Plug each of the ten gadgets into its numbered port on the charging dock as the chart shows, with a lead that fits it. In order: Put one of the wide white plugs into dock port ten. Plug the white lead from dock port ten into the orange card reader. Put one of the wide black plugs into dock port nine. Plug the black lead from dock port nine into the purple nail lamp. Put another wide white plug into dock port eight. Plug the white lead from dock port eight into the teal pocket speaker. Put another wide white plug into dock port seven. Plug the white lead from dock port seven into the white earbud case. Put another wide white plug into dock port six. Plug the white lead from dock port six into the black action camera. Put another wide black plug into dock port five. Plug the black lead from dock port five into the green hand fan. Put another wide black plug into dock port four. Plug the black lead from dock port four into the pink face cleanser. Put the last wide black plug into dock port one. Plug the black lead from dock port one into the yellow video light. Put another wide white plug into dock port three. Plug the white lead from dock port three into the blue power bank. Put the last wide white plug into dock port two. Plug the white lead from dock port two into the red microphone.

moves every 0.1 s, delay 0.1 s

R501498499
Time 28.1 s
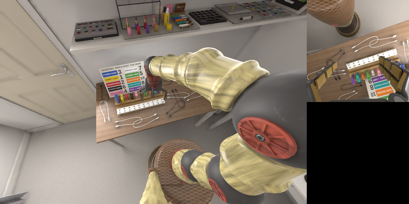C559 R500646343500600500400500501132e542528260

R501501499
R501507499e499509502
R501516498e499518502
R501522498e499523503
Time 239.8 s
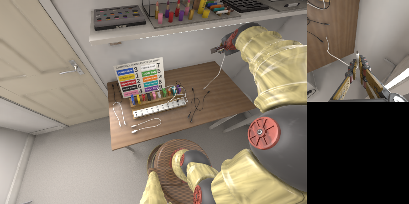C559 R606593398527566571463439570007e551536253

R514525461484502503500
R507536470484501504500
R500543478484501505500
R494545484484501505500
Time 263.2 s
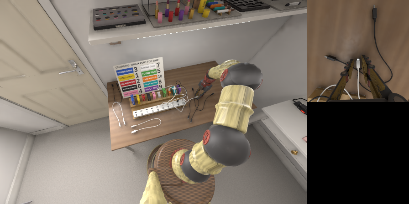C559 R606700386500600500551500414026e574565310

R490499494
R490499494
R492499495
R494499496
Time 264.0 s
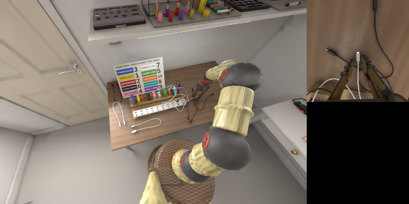C559 R601700384500600500551500414026e572563308

R499500499
R499499499500500500490
R499498499500500500490
R500498499500500500490
R500498499
R500498499500500500476
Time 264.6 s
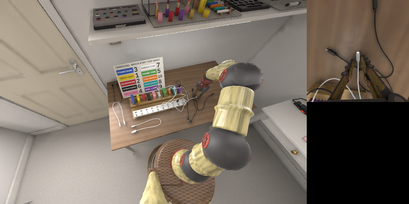C559 R601700383500600500551500414020e572563308

hold
hold
hold
hold
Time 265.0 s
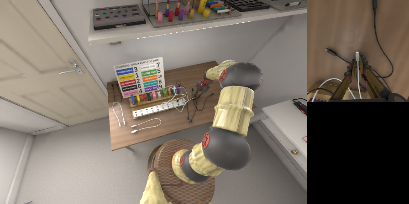C559 R601700383500600500551500414011e572563308

hold
hold
R500495499
R499490499
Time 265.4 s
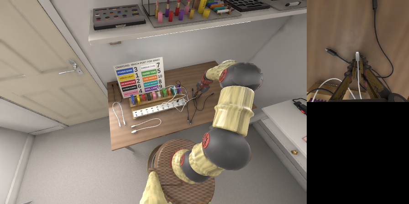C559 R601699383500600500551500414011e572563308

R499482499500502500500
R499475499500505500500
R499472498500513500500
R498473498500521500500
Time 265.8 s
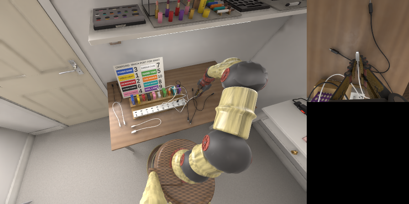C559 R601692383500600501546501411011e571560305

R497478498499528500500
R496484497499532500500
R496488496500535500500
R496488497500536499500
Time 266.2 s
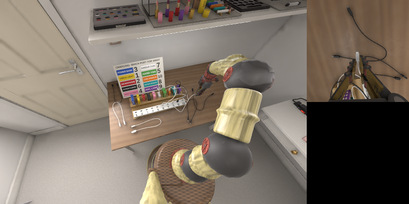C559 R600684382500600500506500400011e569556302

R495488496500535500500
R494489495500535500500
R493489494500535500500
R493488495500535500500
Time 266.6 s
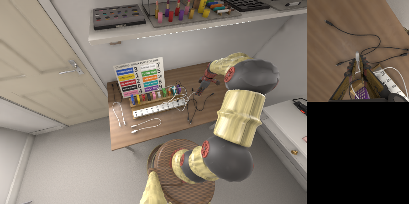C559 R598680381500600500455500411011e568553299

R492487494500535501500
R492486494501535501500
R492485493503535502500
R491485493504534503500
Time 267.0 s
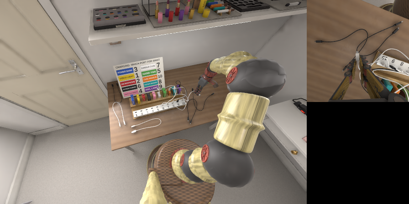C559 R595675379499600502417500445011e565550295

R491485493506533503500
R491485494508532502500
R491485493510531501500
R491485493510530500500
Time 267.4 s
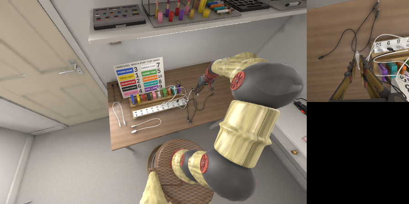C559 R591669377499599513400500490011e562545286

R491486493511529499500
R491487494511529498500
R491488494512528497500
R492489494512528495500
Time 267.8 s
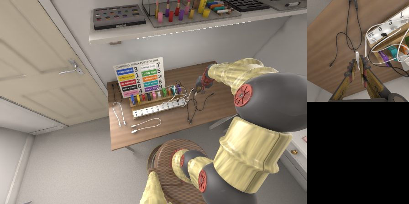C559 R588664374510596527406500533011e556541273

R492492494511527494500
R493494494509525494500
R494498494508525493500
R494501494508525492500
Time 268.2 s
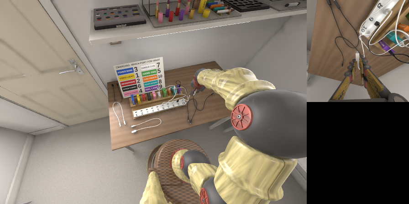C559 R585661372530589534425500566011e551541264

R494507495508526491500
R494514494507527490500
R495524495505526491500
R495534495504522493500
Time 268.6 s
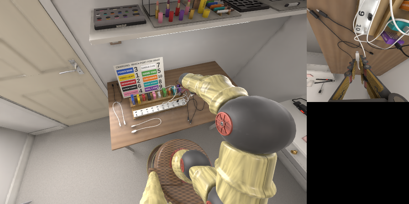C559 R582666370553581526455501589011e548548266

R495540495503515496500
R496539495502508498500
R498533496
R499527497
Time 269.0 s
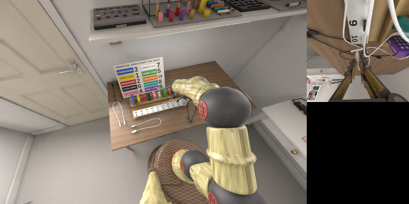C559 R580683368562576517473500596011e545558278

R499519498500500501500
R499511498
R500505499
hold
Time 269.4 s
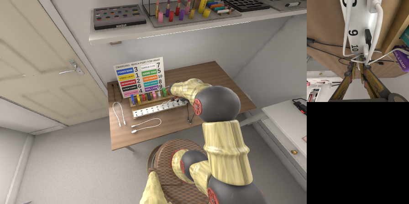C559 R579690368562577517473500596011e544562283

hold
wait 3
R502499499
hold
hold
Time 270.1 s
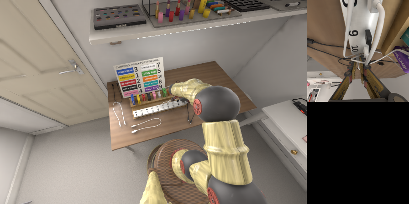C559 R579691368562577517473500596011e544563283

Re500516490
R501499499
R501499499
hold
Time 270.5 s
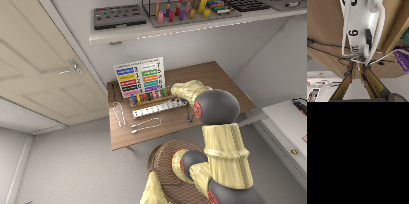C559 R579690368562577517473500596011e544564282

hold
hold
R499498498501500500509
R497498498
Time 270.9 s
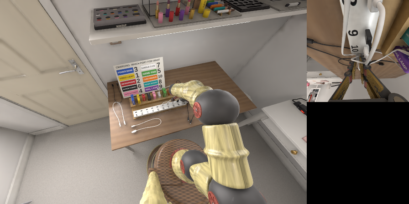C559 R579691368562577517473500596011e544564282

R495497497500500500500
R495497497499500502500
R497497497497500508500
R499496498496501513500
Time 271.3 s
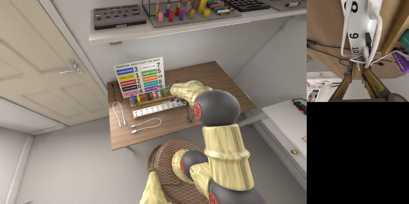C559 R577690367560578517473500596012e544564281

R500495499495501516500
R501496499495500518500
R502497500495500519500
R502497499495500518500
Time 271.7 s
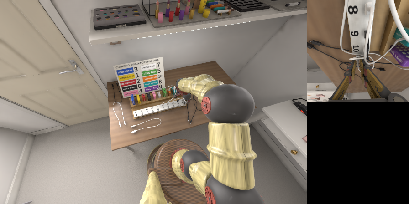C559 R577689367540591511473500596012e548558281

R502496499495500518500
R501496499495500518500
R501497499495501518500
R501498499495501518500
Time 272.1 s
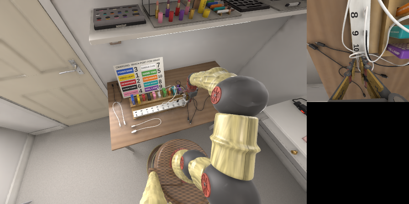C559 R578688367515599504473500596012e554554284

R500498499495500519500
R500498499495500518500
R500498499496500515500
R500498499497500511500
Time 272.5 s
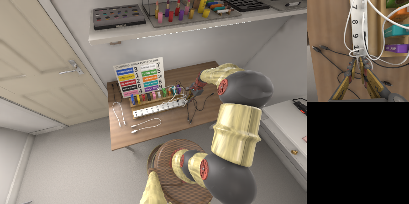C559 R578688367489599496473501596012e560555290

R499498499499500506500
hold
hold
R499499499500500500490
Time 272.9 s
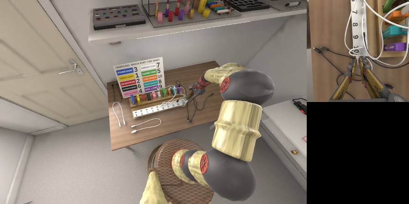C559 R578688367481598495473500596012e564556292

R499499499
Re498508497
hold
hold
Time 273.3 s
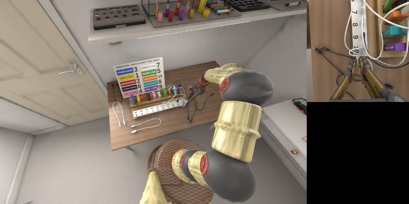C559 R578688368481598495473500596012e564557292

hold
hold
hold
hold
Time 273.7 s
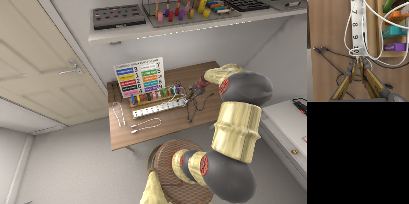C559 R578688368481598495473500596011e564557292

R502497499
R505495500
R507491502
R508488502
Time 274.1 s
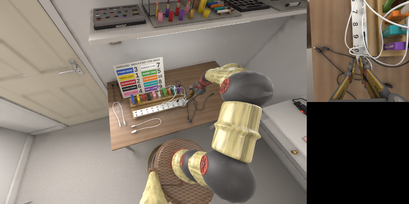C559 R579687368481598495473500596011e564557292

R506488501
R503490500
R501494499
hold
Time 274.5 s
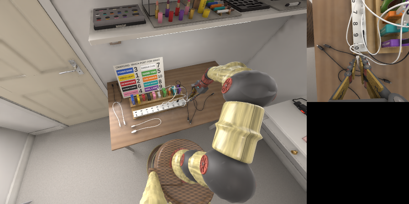C559 R582683368481598495473500596011e565556291

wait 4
R499498499
hold
hold
hold
R500493496
R501485490
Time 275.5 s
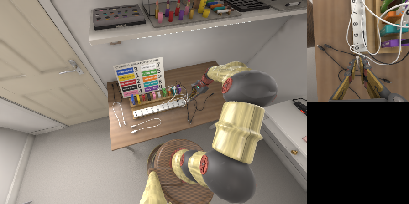C559 R581683368481598495473500596011e564556291

R501473480500498499500
R499464471500496499500
R492460465500492498500
R484463463500488497500
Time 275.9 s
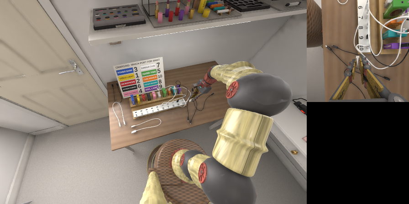C559 R581674361482598495471499596011e561550281

R474470464500484496500
R465477467501481496500
R457484473502479496500
R453489479502478496500
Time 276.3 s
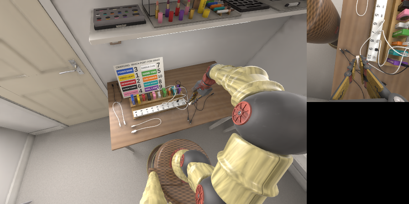C559 R571661347489599495451499587011e553543262

R449493487502478496500
R447496493503479497500
R446498499503479498500
R446499504503478499500
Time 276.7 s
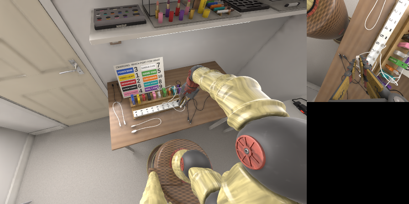C559 R550658341498600497427501568011e548541251

R446501510502478500500
R447502515502478501500
R448502520502479501500
R449502523502479501500
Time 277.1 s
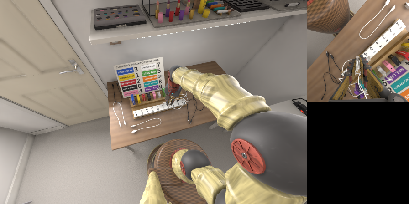C559 R528659345502600500409502542011e547541255

R451503527502478502500
R454505531502478502500
R458506535503479501500
R462506537503479501500
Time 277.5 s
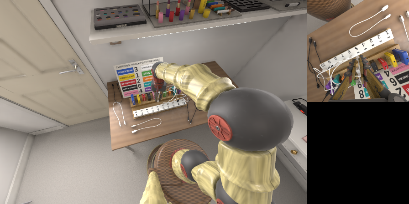C559 R507661356501600502401501512011e540543268

R468506536502481502500
R475507533502483502500
R483508528502487501500
R488507522502490501500
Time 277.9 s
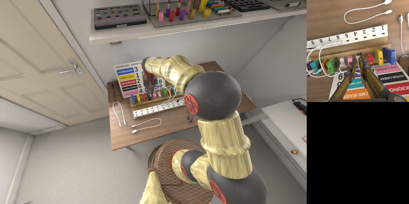C559 R494664371499600504401500485011e533548282

R493505515
R496504510501498501500
R499503505501499500500
R500502502
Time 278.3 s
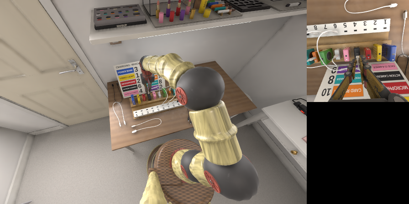C559 R490667378498600506403500476011e530551288

hold
hold
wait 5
R502498499
hold
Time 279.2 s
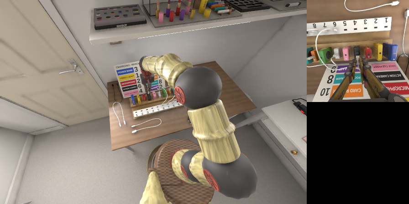C559 R489668379499600506403500475011e529551289

R502498499
hold
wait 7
R502502496
R503505494
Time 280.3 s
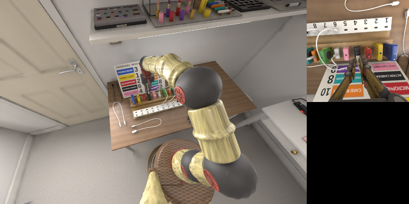C559 R490668379499600506403500475011e529551289

R503508495
R502508497
R501507499
R501504500
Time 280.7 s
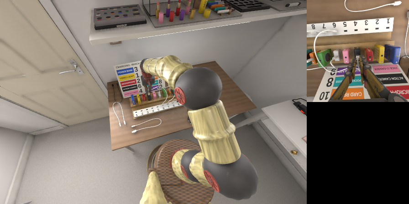C559 R490671378499600506403500475011e529552289

R501502500
R501502500
hold
hold
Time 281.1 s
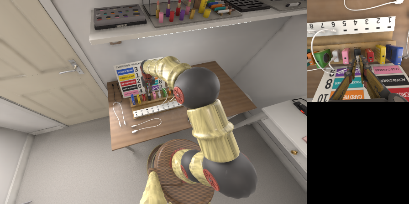C559 R490673378499600506403500475011e529553290

hold
R501499499
R501500499
R501500500
R501500500
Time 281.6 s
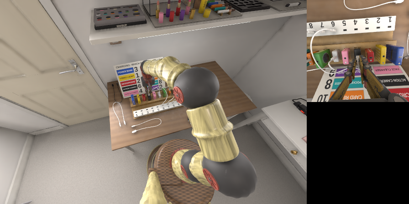C559 R490674378499600506403500475011e529553290

hold
hold
R501501499
R501502499
R500504499500497500500
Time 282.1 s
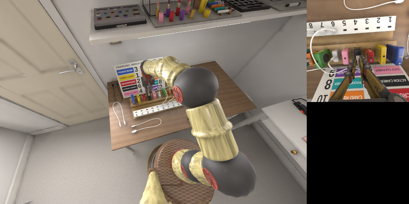C559 R490674379499600506403500475011e529553291

R500506499500496500500
R501509499500502501500
R502510499501507501500
R501510498501504500500
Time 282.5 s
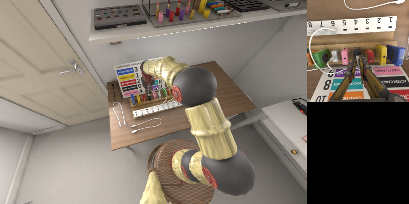C559 R490676379498600505403500476011e528554292

R501507498500498500500
R501507498500497500500
hold
hold
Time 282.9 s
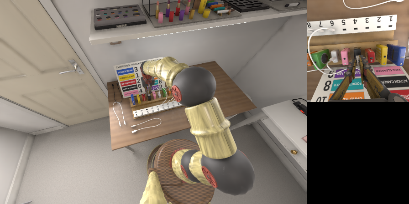C559 R490676379498600506403500475011e528554293

R501505497
R501503498
R501500498
R501497498
R501495498
